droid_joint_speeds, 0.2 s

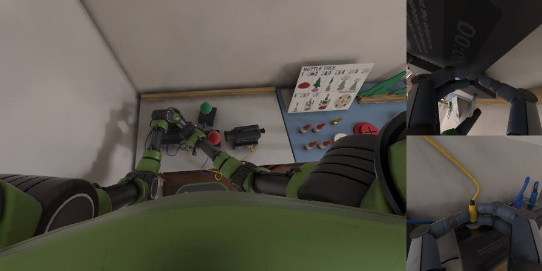R joints -39 6 72 -12 -87 -52, 390 67 37, -2 43 -90, -4 90 43, 10, tips 0 -15 128, 12 13 130, -12 11 130. L joints -9 5 75 11 -43 -146, 539 62 76, -2 -53 -85, 93 29 -21, 13, tips 0 15 130, 12 -15 131, -12 -15 131. Torso joints 784. Base. Camera 85 -4 984, 37 -3 -93, -9 -100 0

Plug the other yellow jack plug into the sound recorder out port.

[0.00, 0.00, 0.00, 0.00, 0.00, 0.00, 0.82, 0.000, -0.011, 0.004, 0.000, 0.000, 0.000, 0.000, 0.017, -0.001, 0.00, 0.00, 0.00, 0.00, 0.00, 0.00, 0.79, 0.000, 0.000, 0.000, 0.000, 0.000, 0.000, 0.000, 0.000, 0.000, 0.000, 0.000, 0.000, 0.00]
